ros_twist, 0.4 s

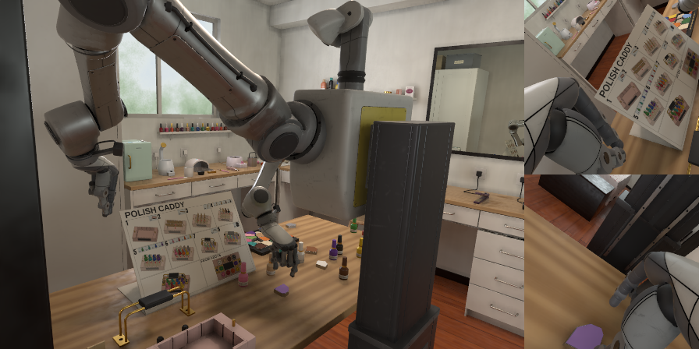R 256 -25 80, -3 -1 -100, -100 3 3, 33, tips 13 16 134, 16 85 136, 6 47 80, -11 44 71. L 405 454 330, 2 -2 -100, -75 66 -3, 0, tips 17 -41 133, 20 -54 135, 7 -47 74, -11 -44 65. Base. Camera -407 760 579, 69 -70 -19, -71 -71 3

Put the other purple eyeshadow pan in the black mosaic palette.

right_twist: {linear: {x: -0.008, y: 0.007, z: -0.050}, angular: {x: 0.00, y: -0.01, z: 0.11}}
right_gripper: {position: 0.033}
right_thumb: {thumb_x: 0.000, thumb_y: 0.000, thumb_z: 0.000}
right_index: {index_x: 0.000, index_y: 0.000, index_z: 0.000}
right_middle: {middle_x: 0.000, middle_y: 0.000, middle_z: 0.000}
right_ring: {ring_x: 0.000, ring_y: 0.000, ring_z: 0.000}
left_twist: {linear: {x: 0.000, y: -0.001, z: 0.000}, angular: {x: 0.00, y: 0.00, z: 0.00}}
left_gripper: {position: 0.000}
left_thumb: {thumb_x: 0.000, thumb_y: 0.000, thumb_z: 0.000}
left_index: {index_x: 0.000, index_y: 0.000, index_z: 0.000}
left_middle: {middle_x: 0.000, middle_y: 0.000, middle_z: 0.000}
left_ring: {ring_x: 0.000, ring_y: 0.000, ring_z: 0.000}
cmd_vel: {linear: {x: 0.000, y: 0.000}, angular: {z: 0.000}}
